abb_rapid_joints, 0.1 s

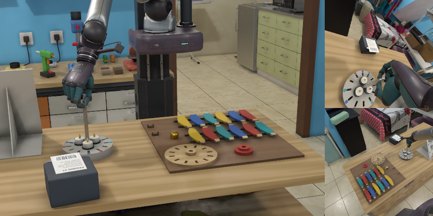R joints 44 56 17 77 -50 16 41, 619 -353 147, 0 0 -100, 82 -58 0, 0, tips 15 35 107, 20 57 109, 7 45 69, -10 41 62, -22 41 55. Torso joints 829. Base. Camera 1966 -395 561, -93 20 -30, 21 98 -3
MoveAbsJ [44.2,55.8,17.5,77.4,-50.4,15.6,41.5], vmax, fine, tool0;
g_MoveTo 0.4;
Set_thumb [15.1,35.2,106.7];
Set_index [19.8,56.8,108.7];
Set_middle [6.6,44.5,69.2];
Set_ring [-9.5,40.7,61.9];
Set_little [-21.7,40.5,55.2];
Set_torso [829.5];
Set_base [0.0,0.0,0.0];

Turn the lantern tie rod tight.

MoveAbsJ [44.2,55.9,17.6,77.4,-50.3,15.8,41.3], vmax, fine, tool0;
g_MoveTo 0.0;
Set_thumb [20.2,45.9,100.5];
Set_index [20.2,47.7,102.8];
Set_middle [6.7,44.5,68.4];
Set_ring [-9.5,40.7,62.2];
Set_little [-21.7,40.6,56.0];
Set_base [-0.1,0.1,0.0];
